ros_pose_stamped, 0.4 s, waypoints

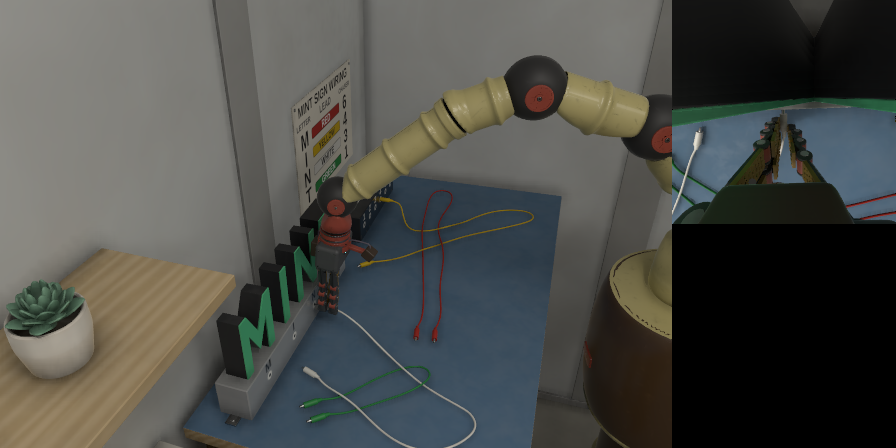R 778 22 56, 11 -3 -99, -21 -98 0, 10. Base. Camera 571 1056 909, 15 -84 -52, -99 -15 -4
pose: {position: {x: 0.7782, y: 0.0219, z: 0.0556}, orientation: {x: 0.993, y: -0.103, z: 0.056, w: 0.007}}
gripper: {position: 0.0104}
base: {forward: 0.0000, left: 0.0000, turn_left: 0.000}

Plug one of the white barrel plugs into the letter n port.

pose: {position: {x: 0.7877, y: 0.0196, z: 0.0561}, orientation: {x: 0.993, y: -0.103, z: 0.060, w: 0.009}}
gripper: {position: 0.0004}
base: {forward: 0.0001, left: 0.0000, turn_left: 0.000}
